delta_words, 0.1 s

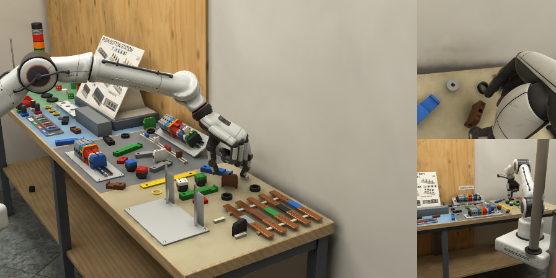R 63 693 1612, -1 100 0, 97 1 -24, 41, tips 21 23 176, 21 109 178, 8 61 105, -14 57 94, -30 55 85. Base. Camera 1532, 0 34 94, 100 0 0

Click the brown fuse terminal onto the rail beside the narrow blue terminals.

R down 15 tipaway 0 open 1t500500500i501500500m500500500r500500499l500500500 B500500500
